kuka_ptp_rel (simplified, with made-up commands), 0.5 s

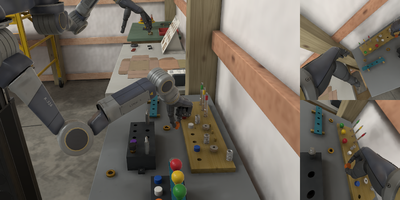R joints 3 39 -35 73 35 -70 -22, 554 23 88, 0 0 -100, 61 80 0, 6, tips 15 32 124, 15 62 125, 7 44 63, -10 41 57, -22 41 52. L joints 84 82 -50 114 82 -96 24, 402 353 371, 0 0 -100, -100 0 0, 96, tips 15 12 123, 21 -106 124, 4 -106 125, -13 -107 122, -28 -104 102. Torso joints 676. Base. Camera 482 -848 598, -2 90 -43, 100 1 -4

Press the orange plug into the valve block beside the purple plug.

R: PTP_REL {A1 9.49, A2 -18.88, A3 -2.34, A4 29.40, A5 -7.82, A6 -12.90, A7 0.90}
R: GRIP(0.0)
R: SET_ring({ring_x -0.8, ring_y 2.6, ring_z -1.6})
R: SET_little({little_x -0.3, little_y 0.8, little_z -1.0})
L: PTP_REL {A1 -0.05, A2 -0.04, A3 -0.09, A4 -0.07, A5 -0.09, A6 0.05, A7 -0.04}
